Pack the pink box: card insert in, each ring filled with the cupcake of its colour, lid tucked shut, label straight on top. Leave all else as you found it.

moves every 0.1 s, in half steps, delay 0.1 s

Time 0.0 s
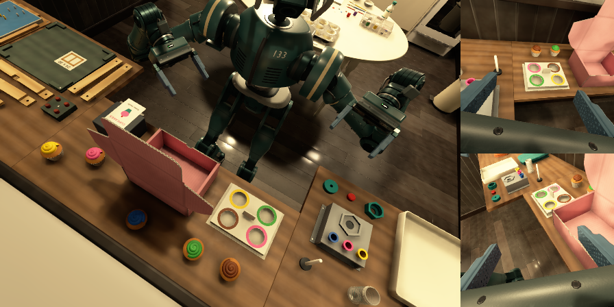C558 R492622377561547437428500431110e436653454 L599609332438545436429503571110e665653369

hold
R500494500 L500494500
R500480500e500482500 L500480500e500480500
R500464500e500464500 L500464500e500464500
R500452500e499452498 L500452500e502452499
R500452500e498454497 L500452500e503450498
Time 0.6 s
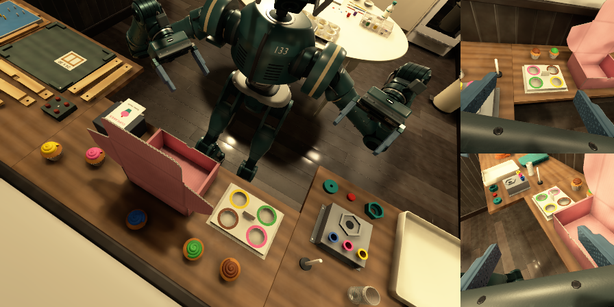C558 R492615377561547437428500431110e436647454 L599602332438545436429503571110e665646369

R500456500e499458498 L500456500e502454499
R500470500e502466506 L500470500e497470502
R500486500e503482508 L500486500e493490504
R500498500
hold
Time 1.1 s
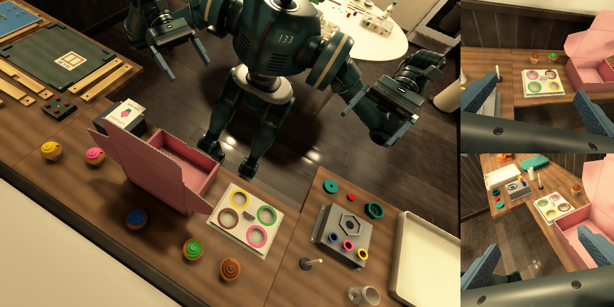C558 R492608377561548437428500431110e436639454 L599595332438545436429503571110e664640369

L500500500
hold
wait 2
L494502499500502500500
L492504498501506497500
L486504497501510494500e499496491
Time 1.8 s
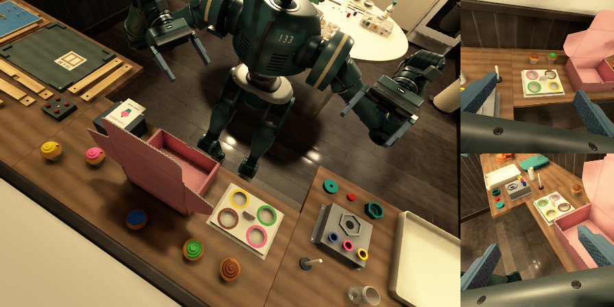C558 R492608377561548437428500431110e436640454 L599596332437545437431504572110e664640369

L483506497501512494500e493496486
L478508496501514494500e490498485
L473510496503518493500e494496487
L471510496502520492500e492494484
L465512494501522490500e489494481
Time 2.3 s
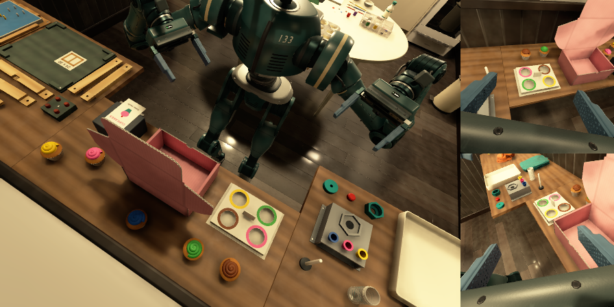C558 R492608377561548437428500431110e436640454 L593598331431550447442506581110e663638366

L462514494501524490500e488492479
L461516495501526490500e486492478
L460518498502528489500e488490479
L457520497501528487500e488486479
L456524498501530487500e488486479
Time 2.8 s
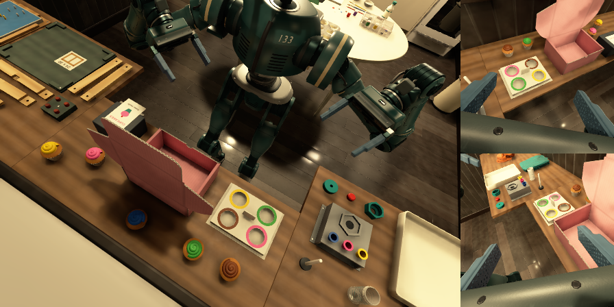C558 R492608377561548436428500431110e436640454 L583602330427557463461510592110e660636361

L456524498501530487500e487486477
L456528498501532487500e484484477
L456530498501532487500
L458532499501530487500
L463534498501530487500e487480480
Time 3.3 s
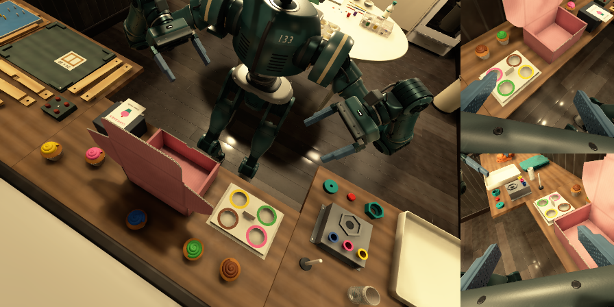C558 R492608377561548437428500431110e436640454 L571609329427566484489512599110e656632355

L464536500501530487500e488476482
L467538498501528487500e496474486
L472540497501526487500e493474486
L478542496501524487500e494474487
L481542493501524487500e491478487
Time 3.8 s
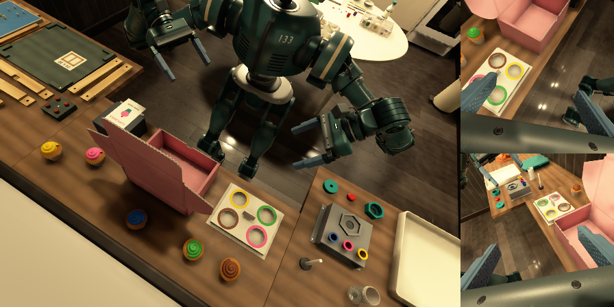C558 R492608377561548436428500431110e436640454 L562620329435576504519511598110e653625350

L486542493502522489500e496476491
L490542492502520489500e497476492
L494542492501516490500e498474494
L498542489501516490500e499480496
L502540489503514491500e499478496
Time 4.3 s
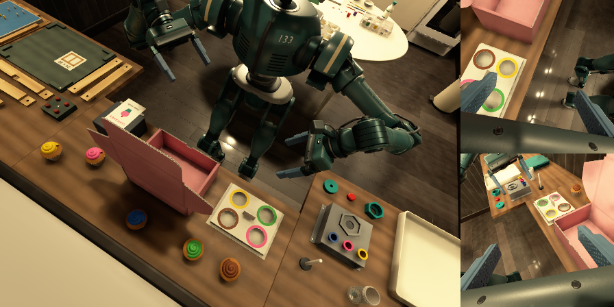C558 R492608377561548437428500431110e436640454 L560631326444582515536507593110e651618348

L507538488503512491500e497480495
L508536487502510492500e502484499
L509534489500510493500e502480499
L512532489501508494500e503482501
L512528489501506494500e499488498
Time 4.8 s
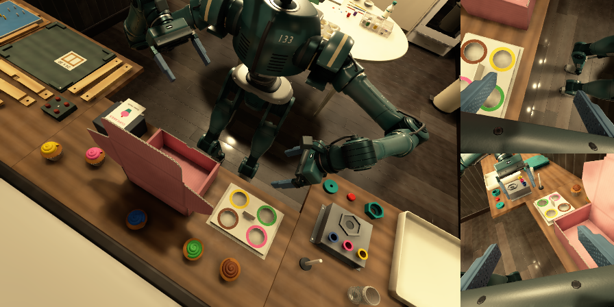C558 R492608377561548437428500431110e436640454 L562640323452585522546503589110e651614347

L511524491501504494500e499488498
L511520491499504496500e499488498
L510516493501504497500e504492502
L508514494e504494502
L507510496501502497500e499494498
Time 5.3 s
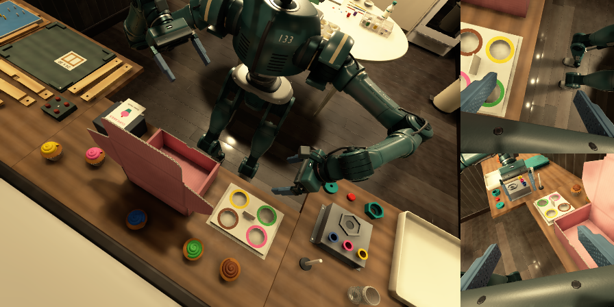C558 R492608377561548437428500431110e436640454 L564645321455586524549501587110e651611347

L505506497
hold
hold
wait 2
R496506498504504502500
R492512496512512507500e491476504
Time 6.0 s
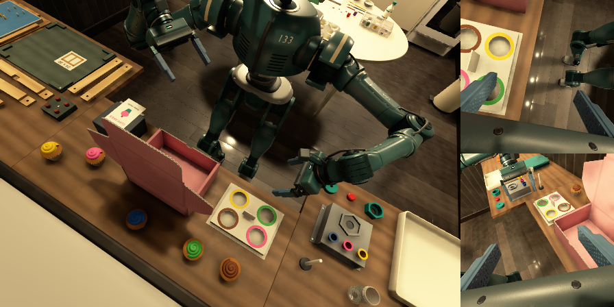C558 R492609376560548436427501432110e436639454 L565646321457587524549500587110e651611347

R487520494519522511500e483460507
R476526492525532512500e481448511
R461532492526542514500e479442519
R443532494527554516500e479430523
R426528501524564515500e481428532
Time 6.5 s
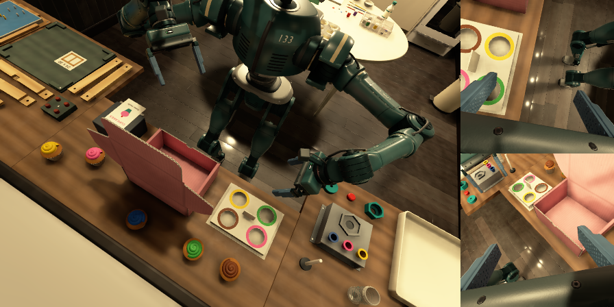C558 R483616375532568434409503459110e431626458 L565647321457587525549500587110e651611347

R413520507519570514500e483430540
R402514515512576511500e490434543
R395506522506578508500e493440550
R395500529499576506500e497450550
R405494534493570504500e503460548
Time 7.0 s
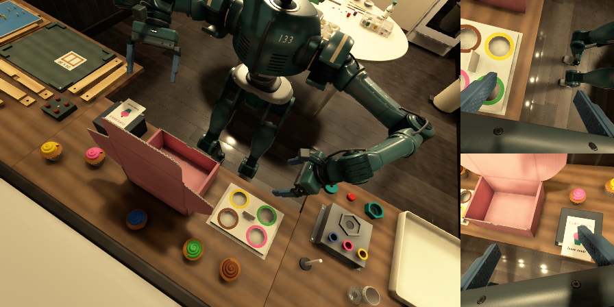C558 R458619380481575437403497525110e429609470 L565646321457587525549500587110e651610347

R418492535491562501500e503470544
R430492532488552501500e506476537
R448492527490540499500e504482531
R467494519493524500500
R484498508496512501500
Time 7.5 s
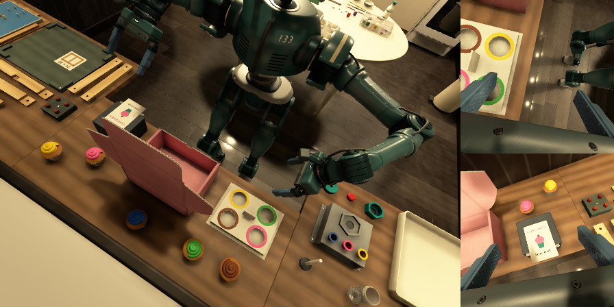C558 R442617388455570444422500562110e430604479 L565646321457587524549500587110e651610347

hold
hold
hold
hold
B505499500
B516496498
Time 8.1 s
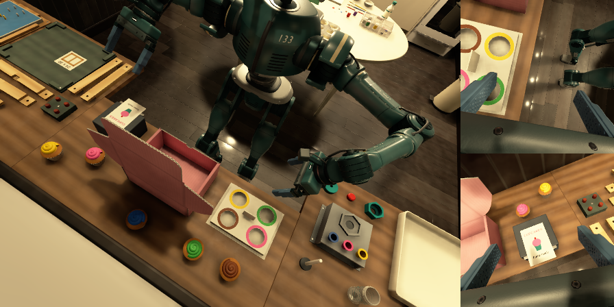C558 R441617388454569444423500564110e429604479 L565646321456587524549500587110e651610347

R499502498 B532491497
R495504496502500499500 B545487495
B553485495
B554485495
B547487496
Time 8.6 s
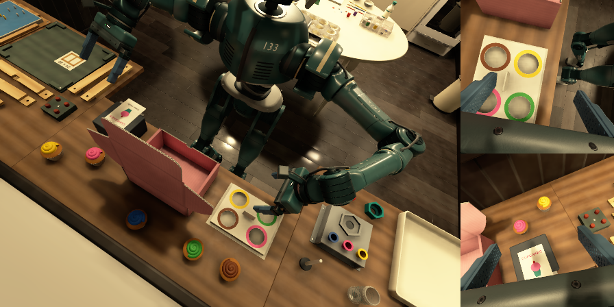C558 R425617375454570445424500565110e417604468 L548647306457587525551500586110e638610333

R504498502 B537490496
B521494497
hold
hold
hold
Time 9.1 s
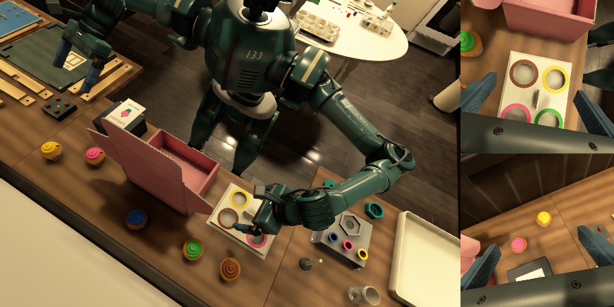C558 R415617367453570446424500566110e406604458 L537646297457587526551500586110e624610321

hold
hold
hold
hold
L506518501500498500494
L513538501
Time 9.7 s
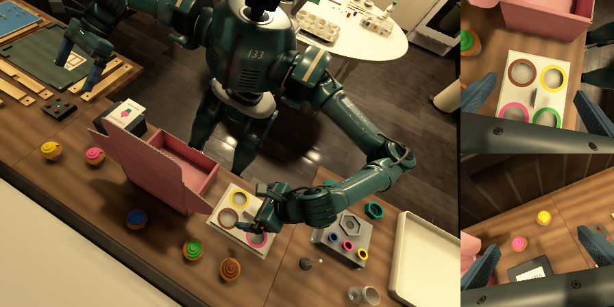C558 R416617367453570446424500566110e406604458 L538647297457587525551500586110e625611321

L518556502500496500500
L520566501500496500494
L516568502
L508562502500498500494
L503550501
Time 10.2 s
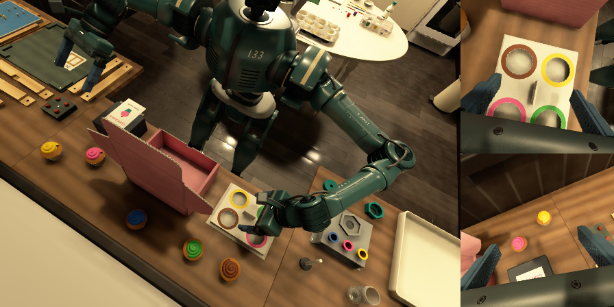C558 R416617367453570446424500566110e406604458 L542662297457587525549500587094e629614324

L500538500500500500494
L500520500
L500506500500500500494
L500500500
L500500500500500500494
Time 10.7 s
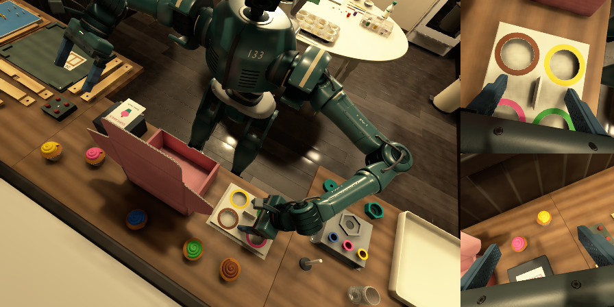C558 R416617367453570446425500566110e406604458 L542669297456587524549500587080e629616324

hold
L500502500500500500494
hold
L500500500500500500494
hold
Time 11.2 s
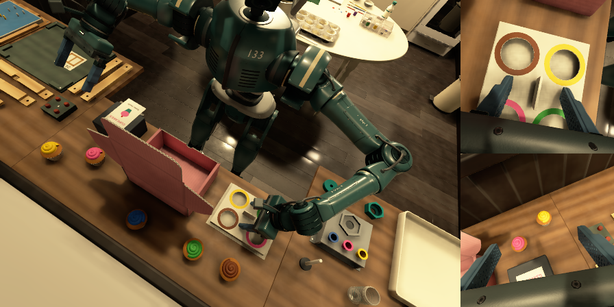C558 R416617367453570446425500566110e406604458 L542669297456587524549500587064e629616324

L498500501500500500494
hold
L500500500500500500494
hold
L500500500500500500494
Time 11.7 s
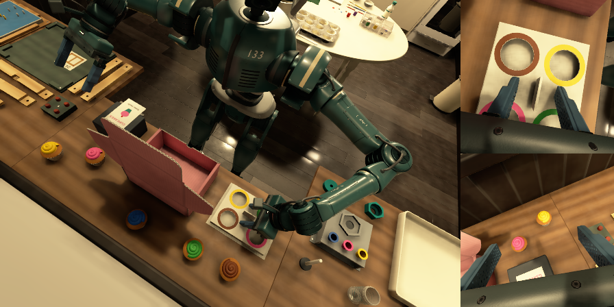C558 R416617367453570446425500566110e406604458 L542669297456587524549500587049e629616324

L500500500
L500500500500500500494
hold
L500500500500500500494
hold
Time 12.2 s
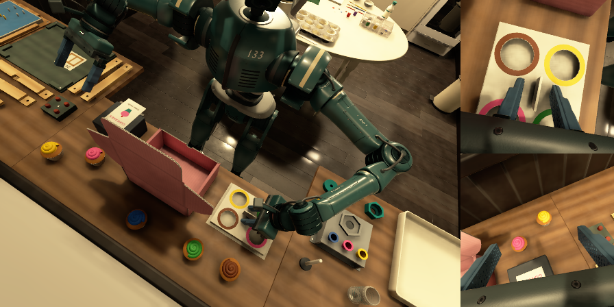C558 R416617367453570446424500566110e406604458 L542669297456587524549500587037e629616324

L500500500500500500494
hold
L500500500500500500494
hold
L500500500500500500494
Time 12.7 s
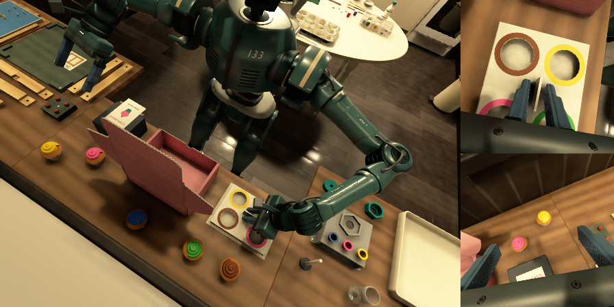C558 R416617367453570446425500566110e406604458 L542669297456587524549500587019e629616324

hold
L500500500500500500496
hold
L500500500500500500497
hold
